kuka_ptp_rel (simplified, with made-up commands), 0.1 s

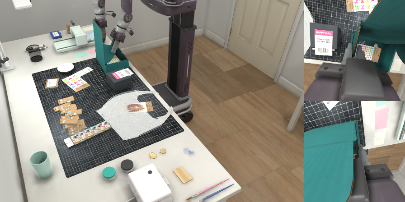R joints -23 52 19 79 0 31 25, 478 -8 185, -1 0 -100, -4 -100 0, 26. L joints 0 37 39 98 0 -22 0, 485 186 174, 47 0 -88, -1 -100 0, 17. Torso joints 836. Base. Camera 970 1635 1011, -36 -68 -64, -88 47 0

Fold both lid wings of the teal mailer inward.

R: PTP_REL {A1 0.00, A2 -0.05, A3 0.05, A4 0.06, A5 0.00, A6 -0.06, A7 0.00}
R: GRIP(25.7)
L: PTP_REL {A1 0.02, A2 0.75, A3 2.02, A4 -0.25, A5 -0.19, A6 -6.15, A7 -0.07}
L: GRIP(16.9)
